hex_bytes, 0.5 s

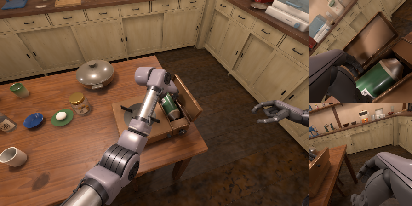R 442 534 355, -75 66 1, 1 1 100, 35, tips 15 22 124, 23 72 125, 5 72 125, -11 40 66, -27 38 59. L 63 581 484, -4 99 13, -93 1 -36, 55, tips 15 -14 125, 24 -84 126, 5 -83 125, -11 -40 63, -27 -38 58. Base. Head 14 52. Camera 1406, 0 78 62, 100 0 0

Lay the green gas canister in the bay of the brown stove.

800800800800800800A14800800800800800800800800800800800800800800800854A8041980080080040A8008A780180D7A680080079C80A80480882080280580F800800800800800
